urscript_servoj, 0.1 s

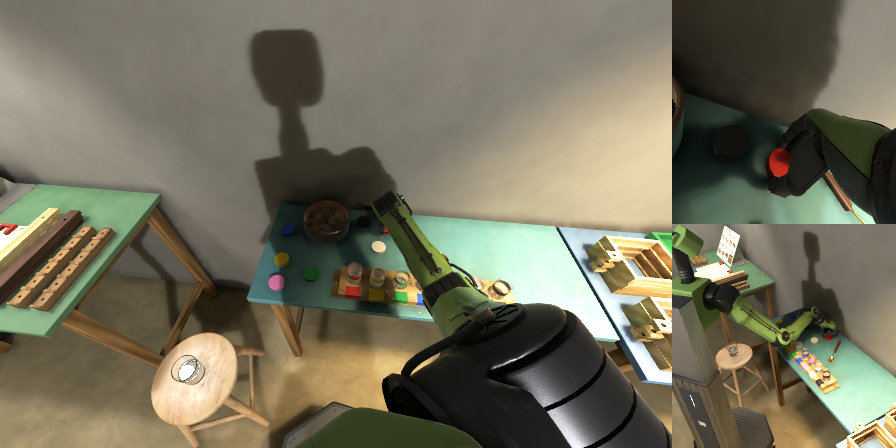R joints 19 30 71 -68 53, 540 -483 16, 0 0 -100, 54 -84 0, 43, tips 15 15 124, 23 73 126, 7 73 126, -10 40 66. Torso joints 749. Base. Head -30 49. Camera 118 -39 701, 57 -33 -75, -50 -87 0
servoj([0.3309, 0.5319, 1.2386, -1.1904, 0.9252])
rq_move(141)
set_thumb([0.015, 0.015, 0.124])
set_index([0.023, 0.073, 0.126])
set_middle([0.007, 0.073, 0.126])
set_ring([-0.010, 0.040, 0.066])
set_torso([0.749])
set_base([0.000, 0.000, 0.0000])
set_head([-0.5246, 0.8549])

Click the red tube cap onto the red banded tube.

rq_move(151)
set_thumb([0.015, 0.016, 0.124])
set_index([0.023, 0.066, 0.126])
set_base([0.000, 0.000, -0.0001])
set_head([-0.5234, 0.8550])
